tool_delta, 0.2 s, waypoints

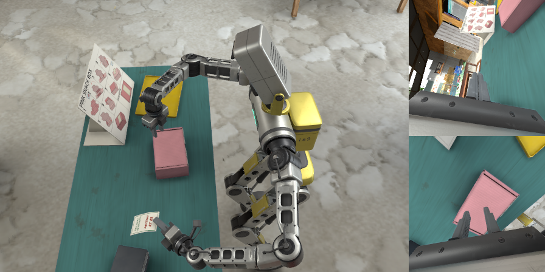R -208 1250 1026, 0 100 0, 59 0 81, 31. L -178 1244 610, -68 19 71, 24 97 -3, 0. Base. Camera 1422, -1 78 62, 100 1 0

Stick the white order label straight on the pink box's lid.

R500500500 L551497538499497498500
